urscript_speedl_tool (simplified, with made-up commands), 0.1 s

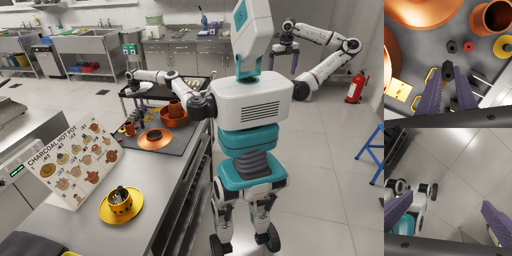R 466 530 1244, 0 100 0, 98 0 21, 128. L -403 746 1320, 0 100 1, -94 0 -33, 22. Base. Camera 859, -5 57 82, 100 8 0

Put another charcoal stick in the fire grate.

right: speedl(in_tool([0.000, 0.000, 0.000, 0.00, 0.00, 0.00]), a=5)
right: rq_move(0)
left: speedl(in_tool([0.085, 0.036, -0.152, 0.00, 0.00, 0.00]), a=5)
left: rq_move(255)
set_base([0.000, 0.000, 0.00])
